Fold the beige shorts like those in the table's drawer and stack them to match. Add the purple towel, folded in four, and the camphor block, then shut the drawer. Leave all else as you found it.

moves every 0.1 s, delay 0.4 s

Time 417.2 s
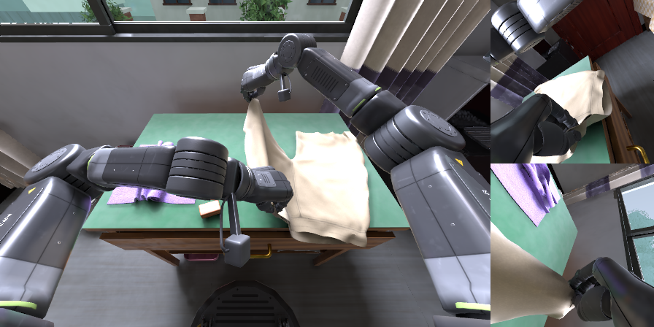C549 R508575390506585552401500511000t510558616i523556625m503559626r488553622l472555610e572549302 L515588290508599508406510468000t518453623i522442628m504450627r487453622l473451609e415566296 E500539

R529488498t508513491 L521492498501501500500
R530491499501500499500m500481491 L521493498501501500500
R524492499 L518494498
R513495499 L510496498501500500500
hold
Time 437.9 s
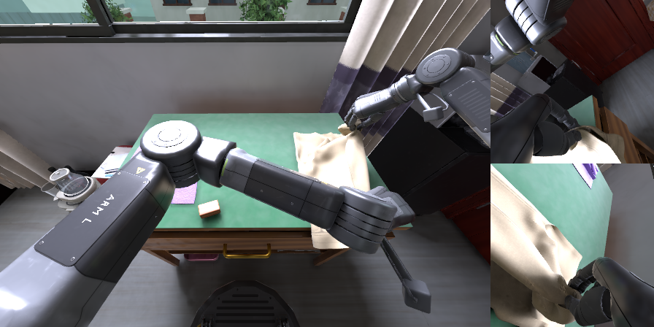C549 R596588363528592527406520526000t516546621i521560626m505560626r488554622l472555609e618554273 L575598286522595521407527473000t518453623i522442628m503451626r487453622l473451609e468555299 E500539

R504521499r500499500 L502512498501500498500e501525493
R502516499499501499500 L502509499501500498500t504460474e501520494
R501511499 L501506499e501516494
R500506499
L499500499
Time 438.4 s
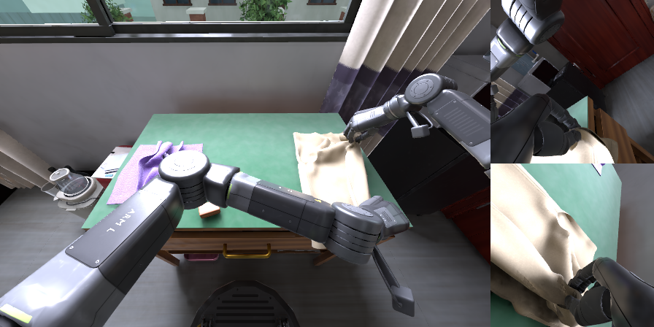C549 R601602362530593522407523529000t516546621i521560626m505560626r488554622l472555609e619558272 L578605285527594523409532474000t518453623i522442628m503451626r487453622l473451609e469571297 E500539

Li496533484
hold
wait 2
Rt504529483i499477490m500489495r500501500l500502500
Rt501508496i499492496m499500498r499510500l499509501
Rt500481503i500510500m499512500r500518500l499518501
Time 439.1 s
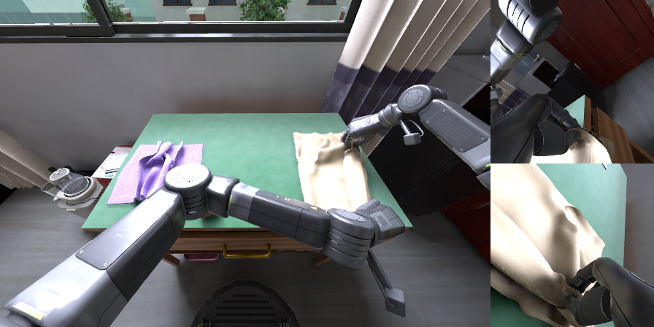C549 R602607362531593521408524530000t516546621i521560626m505560625r488554622l472555609e619560272 L579609285528593523410534474000t518452624i522442628m503451626r487453622l473451609e469578295 E500539

Rt500471503i502516500m500516500r500521500l500519500
Rt500467503i501518500m500516500l501511499
Rt499480501i501510500m500508500l501508499
Rt500494500i500503500m500502500
Rt500501500
Rt500503500i500499500
hold
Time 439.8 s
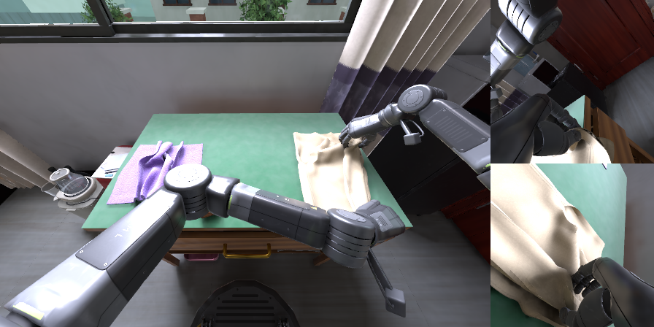C549 R602607363531593521408524530038t515522624i521574626m504575625r488575622l472575610e619560272 L579609285528593523410534474000t518452624i522442628m503451626r487453622l473451609e469578295 E500539

hold
R500490498t500495500i500506500m500506500r500506499l500506500
R501480498t500493500i500507500m500508500r500508499l501505500
R502470499l500505500
R502467499500501500500i500503500m500503500r500503500l500503500
R502466501500506503500e499486502
R502468503501511506500t500499500
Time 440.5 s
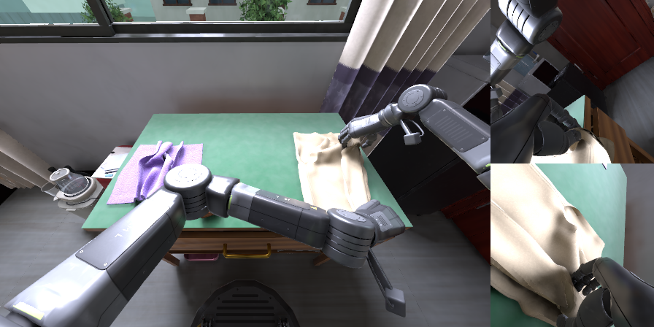C549 R602607362531593521408524530047t515516624i521578626m504578625r488578622l472580610e619560272 L579609285528593523410534474000t518452624i522442628m503451626r487453622l473451609e469578295 E500539

R504470505501515509500
R504471508502517510500
R504472511502517510500
R505475514502517509500
R505478514501515508500
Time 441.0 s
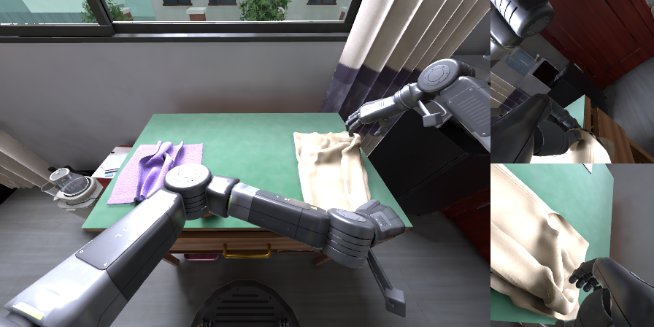C549 R604592363529594519409521536059t515510624i521584626m504584625r488585621l473587610e619554273 L579609285528593523410534474000t518452624i522442628m503451626r487453622l473451609e469578295 E500539

R504483513501513507500
R503487510501510505500
R502491507501507504500
hold
R500497500
